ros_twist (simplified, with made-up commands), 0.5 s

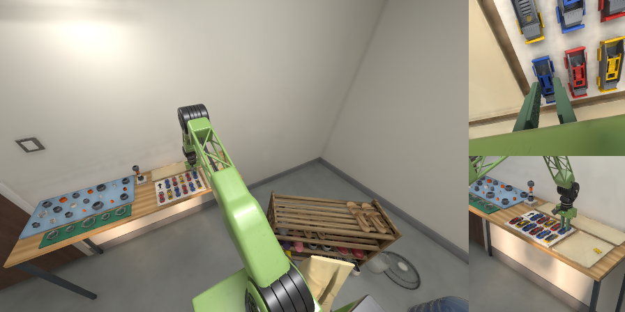R 997 26 27, 0 0 -100, 0 100 0, 23. Base. Camera 17 156 931, 71 -36 -61, -45 -89 0

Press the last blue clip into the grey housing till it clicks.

twist: {linear: {x: 0.001, y: -0.020, z: 0.005}, angular: {x: 0.00, y: 0.00, z: 0.00}}
gripper: {position: 0.023}
cmd_vel: {linear: {x: 0.000, y: 0.000}, angular: {z: 0.000}}
